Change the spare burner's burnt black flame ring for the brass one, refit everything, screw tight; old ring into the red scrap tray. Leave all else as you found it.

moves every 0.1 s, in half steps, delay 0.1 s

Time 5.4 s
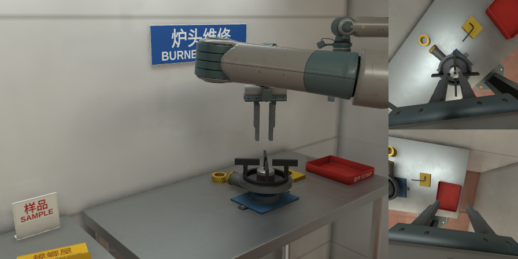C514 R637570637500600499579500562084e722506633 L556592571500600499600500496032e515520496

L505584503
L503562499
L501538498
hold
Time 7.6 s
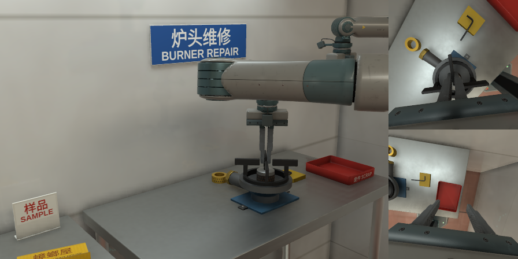C514 R637570637500600500579500562084e722506633 L558610572500600500599500488009e516531499

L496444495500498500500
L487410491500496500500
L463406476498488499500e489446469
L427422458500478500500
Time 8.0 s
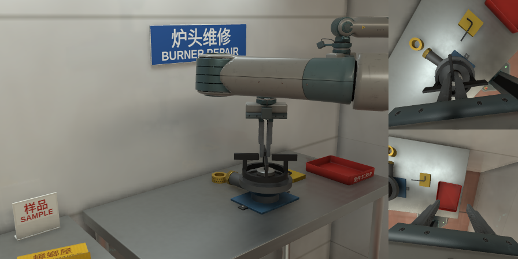C514 R637570637500600500579500562084e722506633 L557601572500600501599500490010e515528498

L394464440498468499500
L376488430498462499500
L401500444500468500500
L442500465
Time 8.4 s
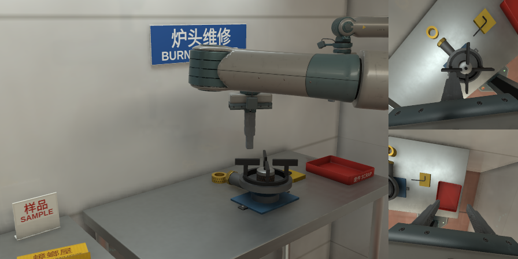C514 R637570637500600500579500562084e722506633 L541595563500600500600500506000e511522485

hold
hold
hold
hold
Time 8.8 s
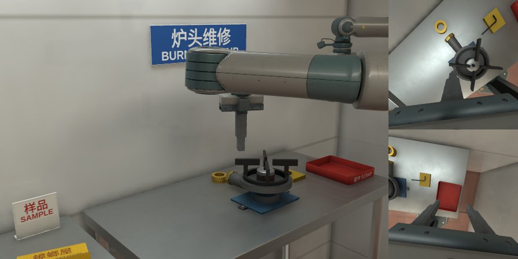C514 R637570637500600500579500562084e722506633 L536595560500600500599500512000e510523479

L503498499500500500532
L517496506500504500500
L539494517500510500500
L568492534500520500500
